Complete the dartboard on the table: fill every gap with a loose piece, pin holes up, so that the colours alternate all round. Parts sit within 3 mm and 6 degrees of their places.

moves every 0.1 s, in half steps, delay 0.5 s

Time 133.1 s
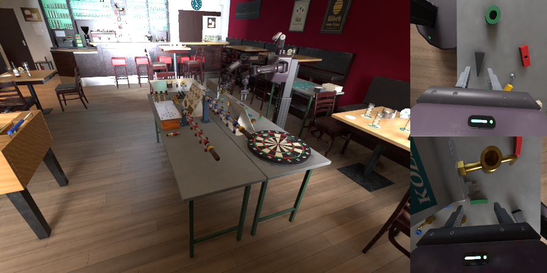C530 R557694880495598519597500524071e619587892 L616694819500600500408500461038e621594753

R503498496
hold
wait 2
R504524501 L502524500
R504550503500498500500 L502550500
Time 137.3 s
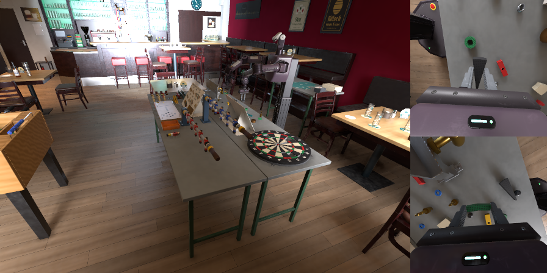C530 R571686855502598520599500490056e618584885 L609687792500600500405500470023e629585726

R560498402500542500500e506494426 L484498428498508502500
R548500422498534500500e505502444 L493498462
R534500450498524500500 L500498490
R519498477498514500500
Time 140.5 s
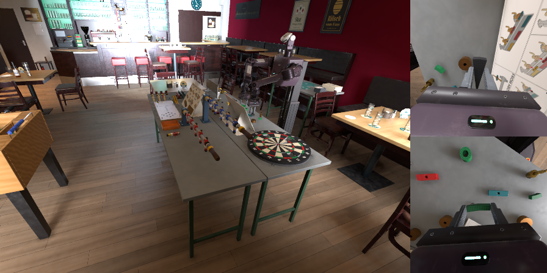C530 R611686740511598517584500445056e622584796 L624687684500600500406500465023e675581650

B493558532
B493558532
B493556531
B494553529
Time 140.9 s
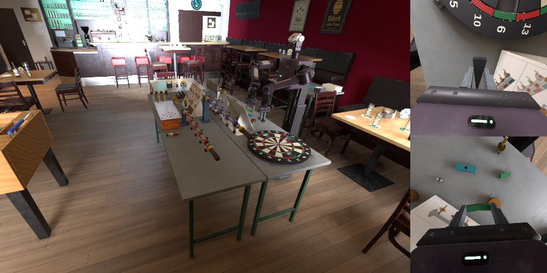C530 R622686709509598518588500453056e629584761 L640687654500600501410500457023e696581620

B494550527
B495547525
B495543523
B496538521
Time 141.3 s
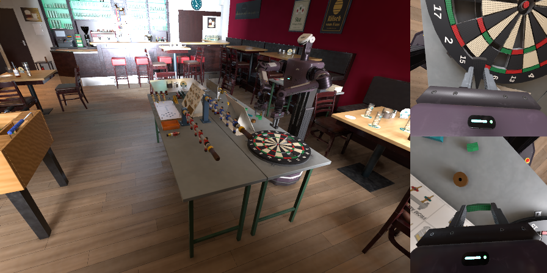C530 R639686671507598518593500463057e639584728 L663687619499600501415500447023e719581595

B496534519
B497529516
B498524513
B498518510
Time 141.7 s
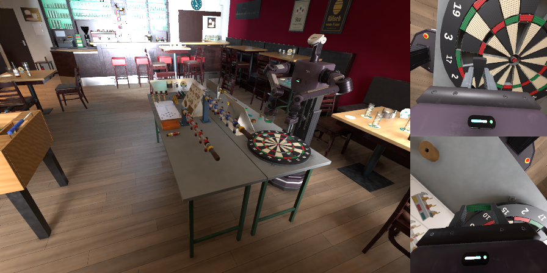C530 R652686649506598519595500469056e649584702 L679687598499600500419500442023e740581575

B499513507
B499507503
hold
hold
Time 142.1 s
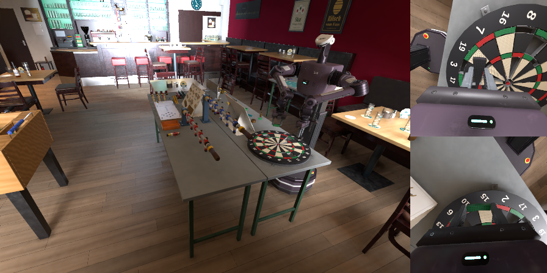C530 R662686633505598519597500474057e657584686 L692687583499600500422500438023e754581564

hold
hold
hold
R500522502500502500500 L481498494
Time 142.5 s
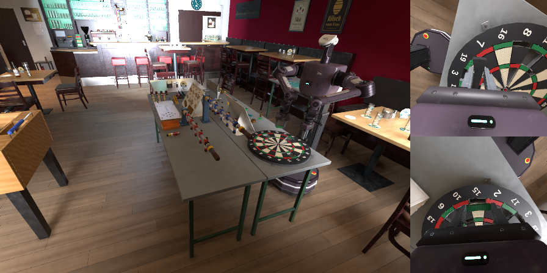C530 R665686629505598519597500475057e659584682 L696687580499600500423500437023e758581561

R495544505 L454498487
R493552505500502500500 L421498475
R495548503 L399500466
R499534504 L393512465498502500500
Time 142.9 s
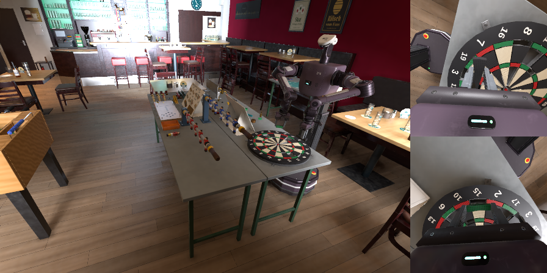C530 R665686629505598519597500475056e660584682 L696687580499600500423500437023e758581561

R502518502 L401526466e401522558
L433540479e423530550
L467548490
L491540496
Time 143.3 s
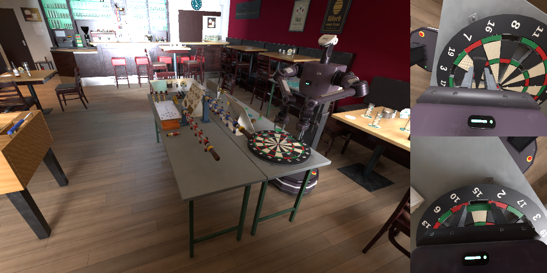C530 R664697629505598520596500474056e661591680 L680687574500600501423500437023e745583565

L500524498
L504510501
hold
L501498504
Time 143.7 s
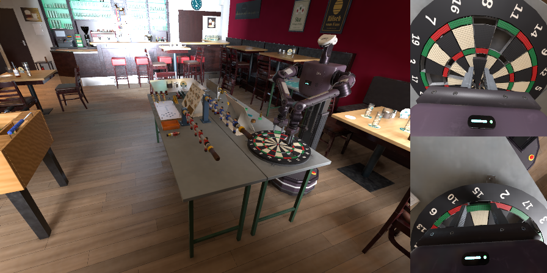C530 R664699629505598519596500474056e662592679 L664697569500600500422500437023e729589575

hold
hold
hold
L501498504
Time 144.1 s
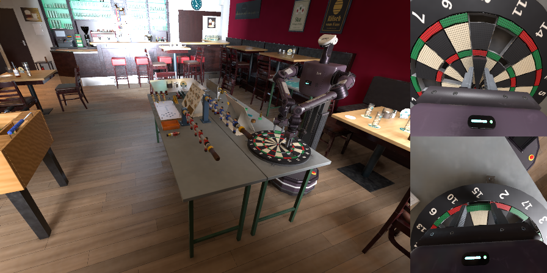C530 R664699629505598519596500474057e662592679 L664699568500600500422500437023e729591575

L501498506
hold
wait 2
R501504504 L504502503
R501510506 L504508503
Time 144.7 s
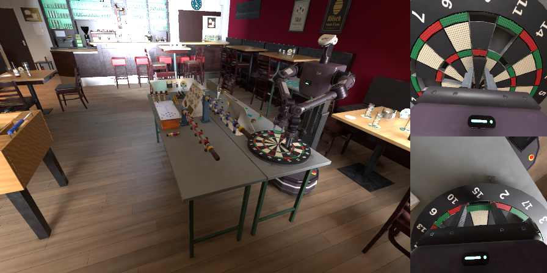C530 R664699629505598519596500474057e662592679 L664699569500600500422500437023e728591576

R501514506 L502514502
R501516504 L502516502
R502516502 L502516502
R502512502 L502516502
R502506502
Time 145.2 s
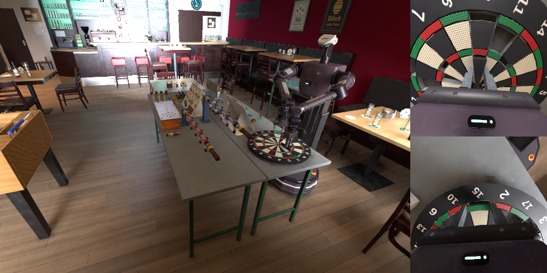C530 R664701629505598519596500474056e662593679 L664700569500600500422500437023e728592576

L502500502
hold
hold
R501498504500500500511 L502498502500500500511
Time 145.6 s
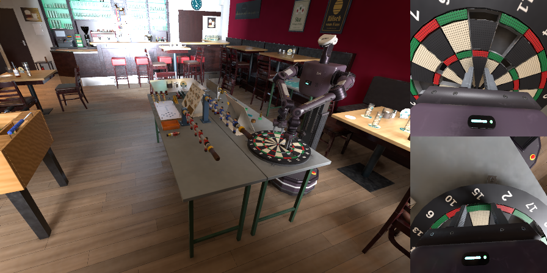C530 R664704629505598519596500474056e663595679 L664704569500600500422500437023e727595577

hold
hold
hold
hold
hold
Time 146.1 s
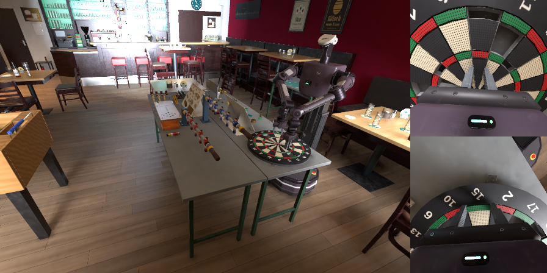C530 R664704629505598519596500474056e663596679 L664705569500600500422500437023e727595577

R502500502
hold
hold
R502488502 L504478503500502500493
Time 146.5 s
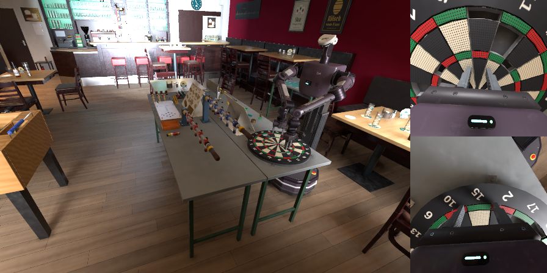C530 R664704629505598519596500474067e663596679 L664705569500600500422500437034e727595577

R502474502500498500460 L506454503500506500500
R493452505498490502500 L518426503500526500500
R484436509494478501500e476448518 L534408505500548500500
R471434511492462500500e473438523 L546398503500570500500
R461442513487446502500e476442530 L554398504500586500500e551416477
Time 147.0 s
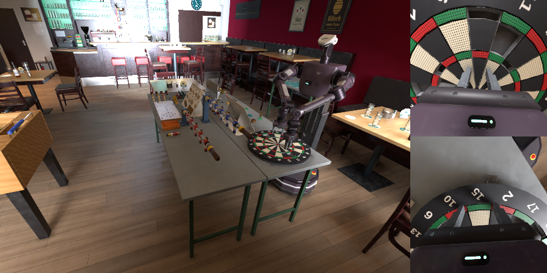C530 R664704629505598519597500474067e663595679 L664703569500600500422500438034e728594577

R455460512486436499500e477452536 L560400506500590498500e557428478
R453480511486432497500e479464533 L558398505500590498500e558442483
R457496512487434495500e481478533 L558406505500592498500
R459498510487440495500e481490533 L554410504500588500500
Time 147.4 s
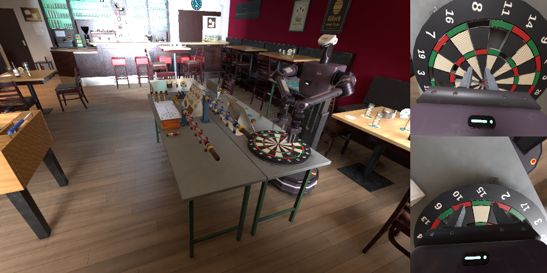C530 R659691630501599515600500496043e658584683 L671682569499600500403499476027e737580569

R469498510491456496500e485504526 L544436504500568500500
R482498507494472497500e491508515 L530466504500546498500
R491500502496486497500e497508504 L514486503500524498500
Re500506498 L504496501
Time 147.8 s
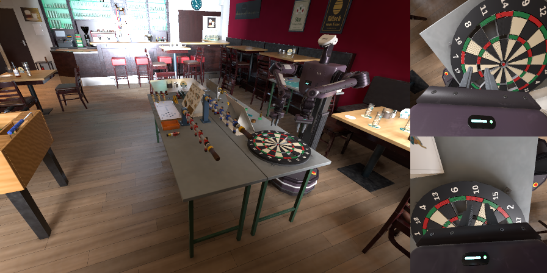C530 R651686632498600505592500540027e653575691 L682663570499600500407499536027e752565565

hold
hold
hold
hold
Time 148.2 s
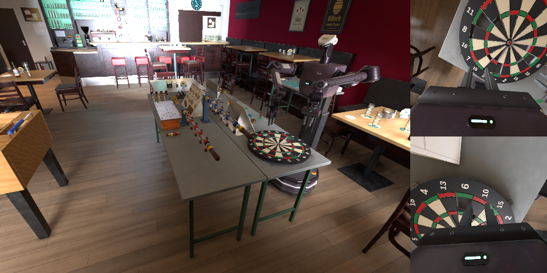C530 R646686633500600500580500561027e651576696 L689654570500600500427500568027e760560565

hold
L499498504
hold
hold
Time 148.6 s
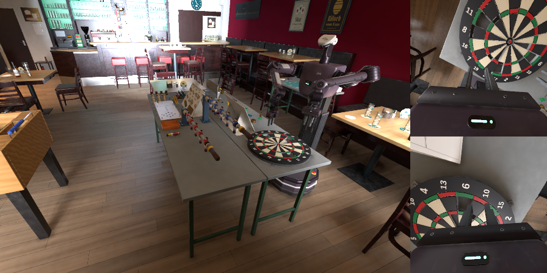C530 R646687633500600500580500561027e651576696 L689654570500600500427500568027e760560565

hold
B501498498
B503492491
B505484482
R497500507500500500500 B508475473
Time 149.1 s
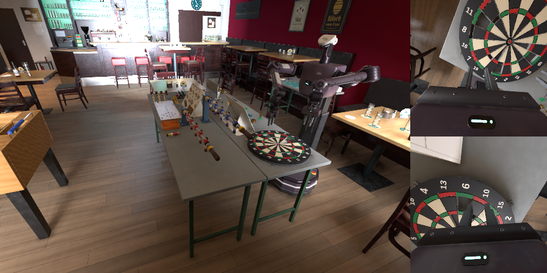C530 R646687633500600500580500560027e651576696 L689654570500600500427500568027e759560565

B511467464
B513460456
B515453449
B516447442
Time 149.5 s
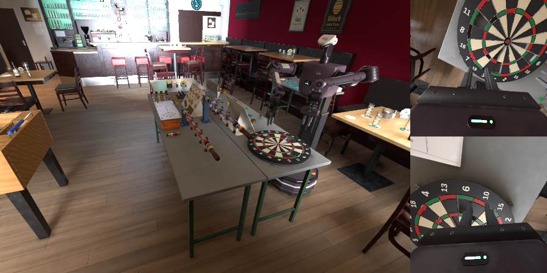C530 R642686638500600500581500558027e648576702 L684654573500600501428499570027e753560567

B517443437
B518440433
B518437431
L504498503 B518435429
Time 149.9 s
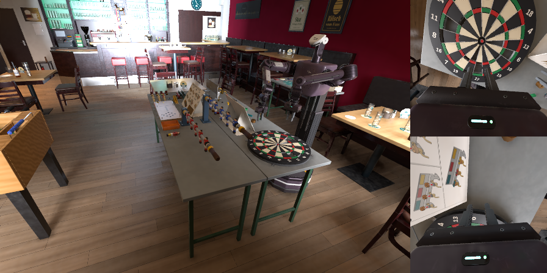C530 R622687667500600500588500547027e637576729 L655654598500600501438500579027e723560582

B519434427
B519435428
B518436430
B518439433
